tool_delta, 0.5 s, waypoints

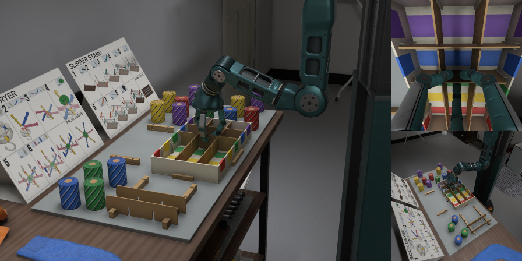R 22 668 1551, -2 100 0, 63 1 -78, 17, tips 0 -17 153, 13 8 152, -16 9 153. Base. Camera 729, -1 39 92, 100 2 0

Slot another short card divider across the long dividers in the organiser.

R500500480500500500507t500497500i504502500m499501500 B500500500
